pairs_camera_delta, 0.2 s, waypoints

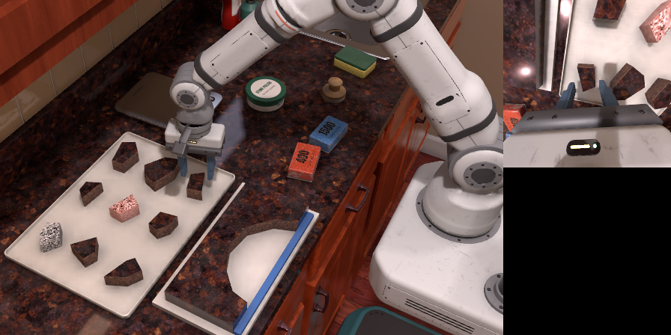R -113 8 1305, -2 70 72, -99 -12 9, 45. Camera 996, 2 -70 -71

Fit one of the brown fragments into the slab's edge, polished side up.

position x=-1 y=+9 z=+7 rotation rx=+0.0 ry=+0.1 rz=+0.5
